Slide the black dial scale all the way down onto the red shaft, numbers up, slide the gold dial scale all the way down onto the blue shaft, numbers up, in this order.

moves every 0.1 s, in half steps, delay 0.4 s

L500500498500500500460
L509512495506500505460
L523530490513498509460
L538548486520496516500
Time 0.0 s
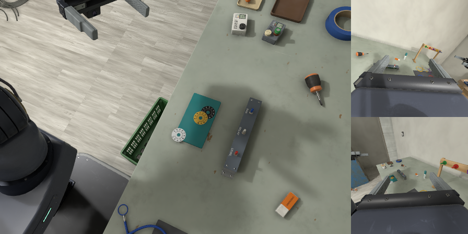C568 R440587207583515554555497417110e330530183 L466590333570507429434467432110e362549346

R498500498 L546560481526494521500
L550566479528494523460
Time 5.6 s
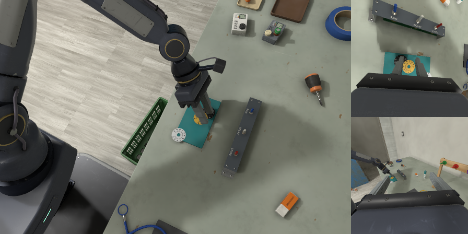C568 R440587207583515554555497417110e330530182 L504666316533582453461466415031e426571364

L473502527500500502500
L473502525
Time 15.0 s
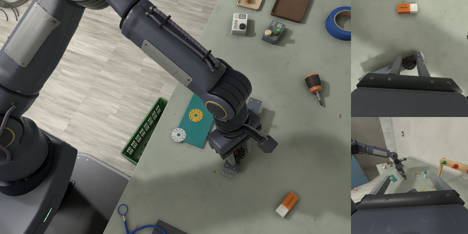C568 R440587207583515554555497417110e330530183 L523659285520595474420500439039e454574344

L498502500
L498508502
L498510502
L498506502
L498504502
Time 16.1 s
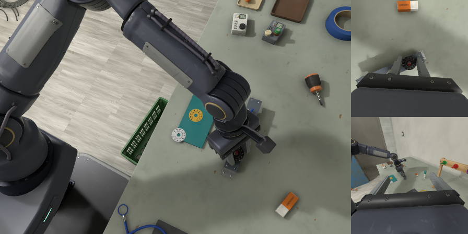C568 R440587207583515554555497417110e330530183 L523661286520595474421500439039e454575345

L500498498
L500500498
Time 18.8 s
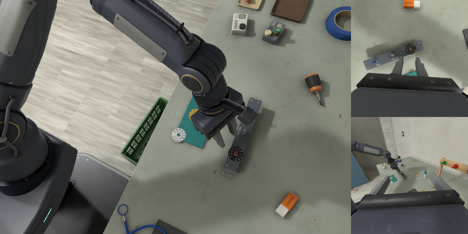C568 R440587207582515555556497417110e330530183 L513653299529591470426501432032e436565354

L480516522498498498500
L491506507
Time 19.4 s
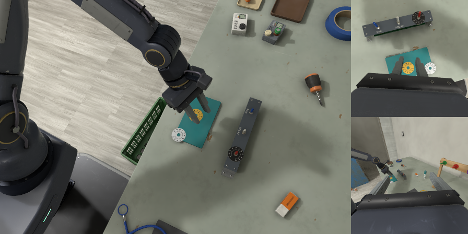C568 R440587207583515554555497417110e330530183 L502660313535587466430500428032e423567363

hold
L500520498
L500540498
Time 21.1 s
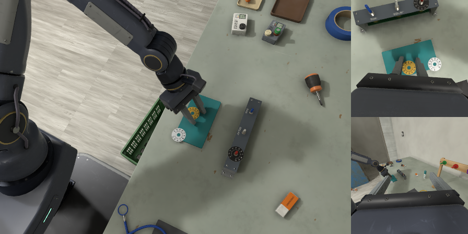C568 R440587207583515554555497417110e330530183 L498668317535587466431500428032e420570366

L494484503500498500500
L498484500500488498500e493480491
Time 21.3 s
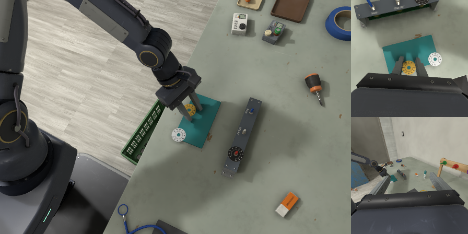C568 R440587207582515554555497417110e330530183 L495668320535587466431500428032e418570367

L496492504500476500500
L493498505500470500500
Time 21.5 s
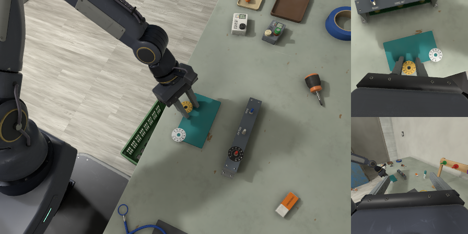C568 R440587207583515554555497417110e330530183 L493668322534588467431500428032e416569367

L491500505500470500500
L489500505500470500500e526442442
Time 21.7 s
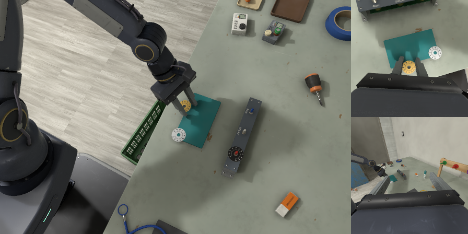C568 R440587207583515554555497417110e330530183 L493666322535588467432500427042e415567366

L491500507500470500500e528442439
L495496506500480498500e518464460
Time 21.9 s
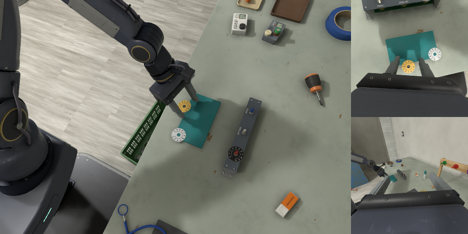C568 R440587207583515554555497417110e330530183 L493666322538588471439500420053e416563363

hold
hold
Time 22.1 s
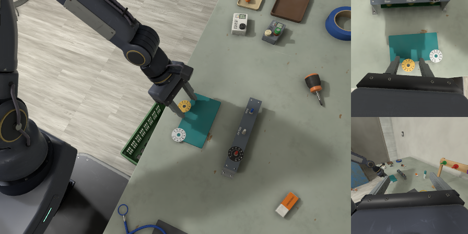C568 R440587207583515554555497417110e330530183 L492666323540588474446500416053e417560361

hold
hold
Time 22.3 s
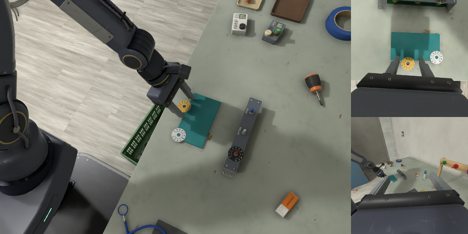C568 R440587207583515554555497417110e330530183 L491666324543588480458500409053e421553353

hold
hold
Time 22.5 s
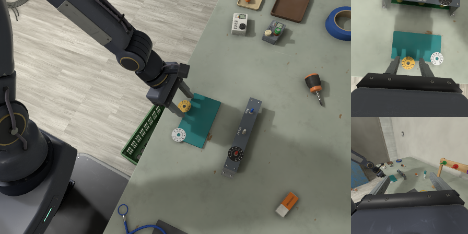C568 R440587207583515554555497417110e330530183 L491666324544587480459500409053e421552352

L498504500
L498510502
L498514502
L498512502
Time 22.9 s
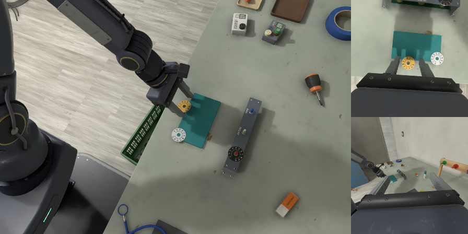C568 R440587207583515554555497417110e330530183 L491666324544587480459500409053e421552353

L498508500
hold
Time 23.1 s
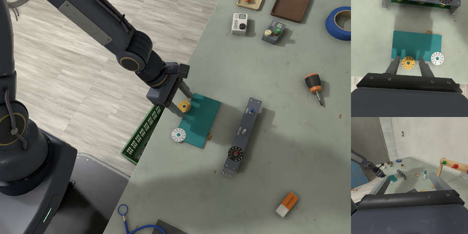C568 R440587207583515554555497417110e330530183 L491667324544587480459500409053e421553353

hold
L498498500500500500482
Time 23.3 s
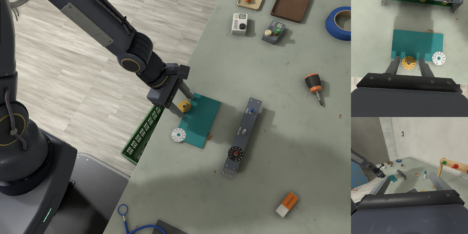C568 R440587207583515554555497417110e330530183 L491669324544587480459500409053e422553353

hold
hold
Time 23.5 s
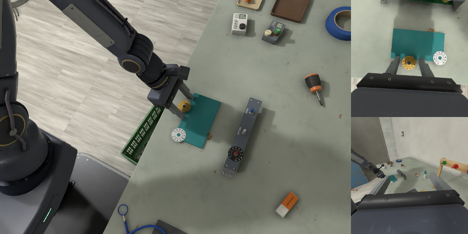C568 R440587207583515554555497417110e330530183 L491669324544587480459500409053e423554353

hold
hold
hold
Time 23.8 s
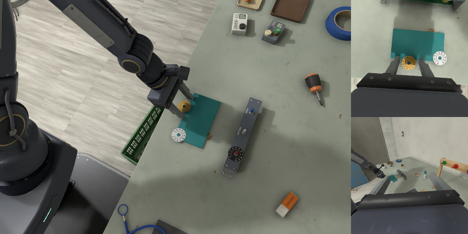C568 R440587207583515554555497417110e330530183 L491669324544587480459500409053e423554353

hold
hold
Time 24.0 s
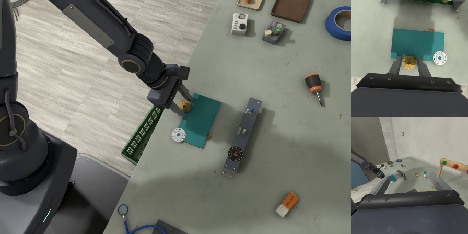C568 R440587207583515554555497417110e330530183 L491669324544587480459500409039e423554353

L508476499502504502500e490492497
L521452496504508504500e480488498
L543438492505516509500e488496501
L567436489507520511500e512510503
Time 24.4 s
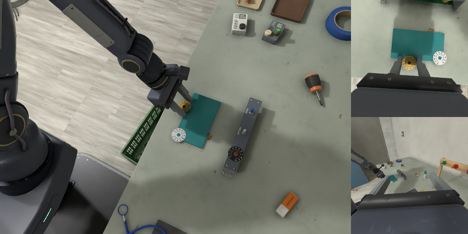C568 R440587207583515554555497417110e330530183 L491669324544587480459500409039e423554353

L588448485507522511500
L598468484507518509500
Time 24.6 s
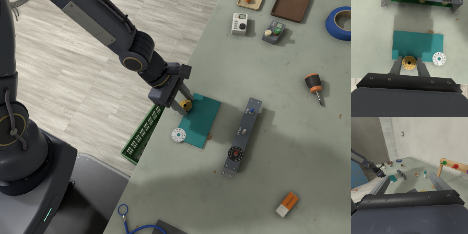C568 R440587207583515554555497417110e330530183 L493665324542588480456500410039e421552352

L606486485505516509500
L606494485505514507500
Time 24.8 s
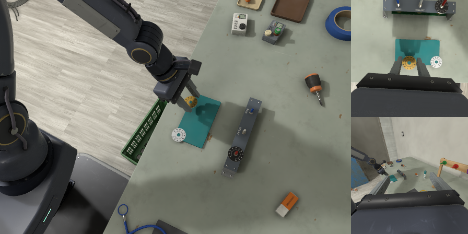C568 R440587207583515554555497417110e330530183 L500658323537591479450501414039e422553353

L588498487504512504500
L563496490504508502500
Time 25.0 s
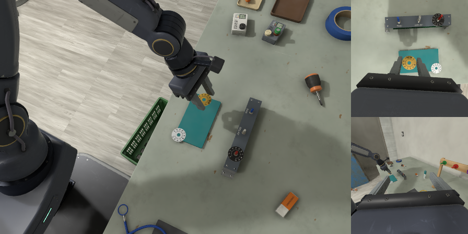C568 R440587207583515554555497417110e330530183 L510654322532592479444500417039e429558353

L533496495e529528495
L510496499502502500500
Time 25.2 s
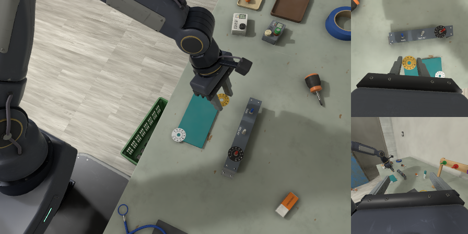C568 R440587207583515554555497417110e330530183 L522654320528594478439500421039e438565353

L498498502
hold
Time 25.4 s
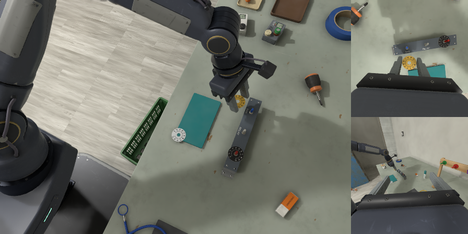C568 R440587207583515554555497417110e330530183 L529654319526594478436500423039e444570351

hold
hold
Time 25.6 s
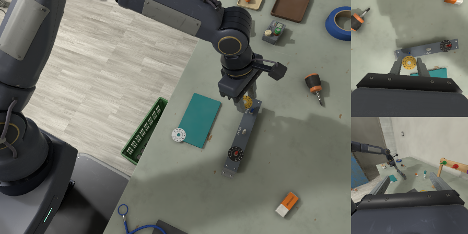C568 R440587207583515554555497417110e330530183 L531654318525594479436500423039e445571351

hold
hold
L511498489e510514499
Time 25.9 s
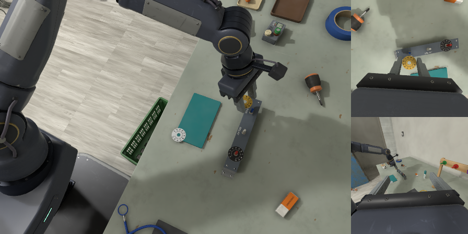C568 R440587207583515554555497417110e330530183 L531654319525595479436500423039e445571351

L524500478500498500500e522528498
L524504478
L520506482
L509510491500500498500
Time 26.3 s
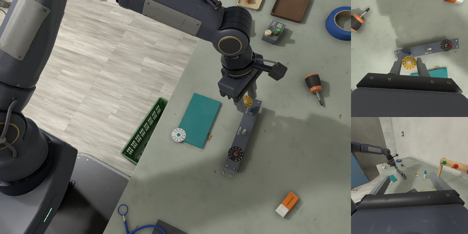C568 R440587207583515554555497417110e330530183 L531654319525595479436500423039e446572351

L500514496
L498516500
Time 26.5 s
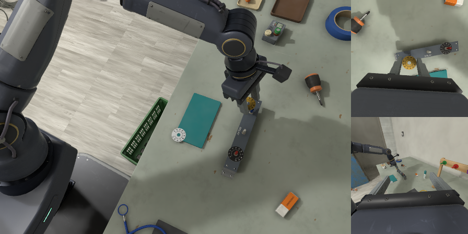C568 R440587207583515554555497417110e330530183 L534654316525595479436500423039e449575351

L498516500
L498510500
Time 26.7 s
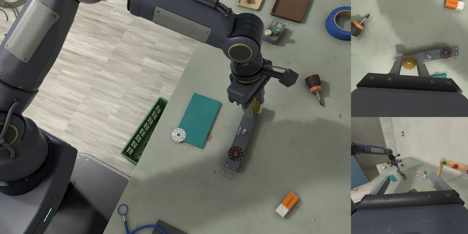C568 R440587207583515554555497417110e330530183 L536655314525595479436500423039e450577350

hold
hold
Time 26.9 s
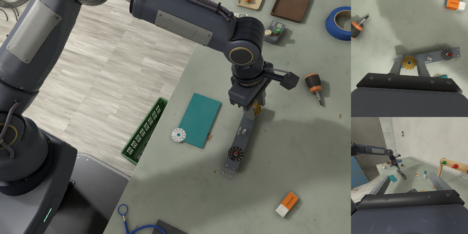C568 R440587207583515554555497417110e330530183 L536657314526594479436500423039e450577350

hold
hold
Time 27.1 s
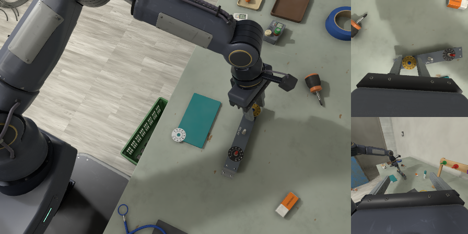C568 R440587207583515554555497417110e330530183 L537659314526594479436500423039e451578350

hold
hold
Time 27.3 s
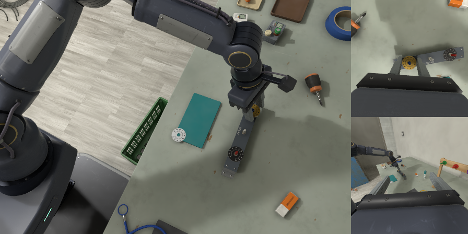C568 R440587207583515554555497417110e330530183 L536659315526594479436500423039e451578350

L498500498
L498506498
L496510498
L496506498
L498504498
hold
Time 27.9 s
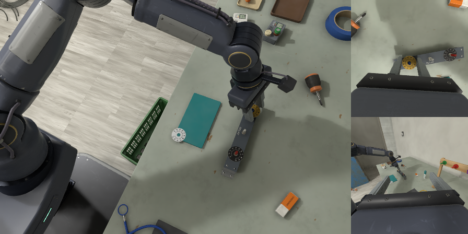C568 R440587207583515554555497417110e330530183 L537660314526594479436500423039e451579350

hold
L498502500
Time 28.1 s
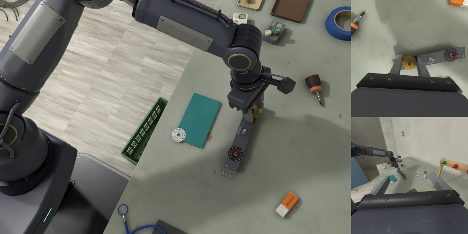C568 R440587207583515554555497417110e330530183 L537661314526594479436501423039e451579350

L498500502
hold
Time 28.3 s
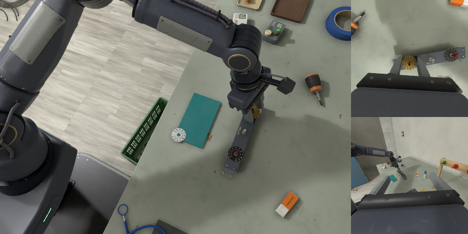C568 R440587207583515554555497417110e330530183 L537661314526594479436501423039e452579350

L496502502
hold
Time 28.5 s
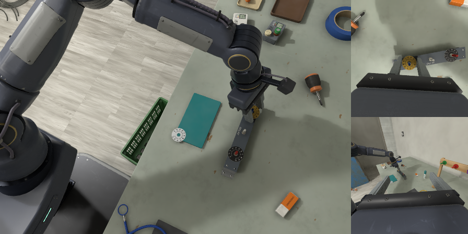C568 R440587207583515554555497417110e330530183 L537661314526594479436501423039e452579350

L494502499
hold
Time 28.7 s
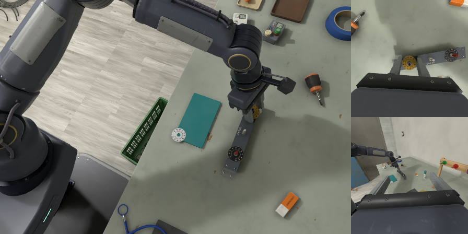C568 R440587207583515554555497417110e330530183 L537661314526594479436500423039e451579350

L494500497
L496500498
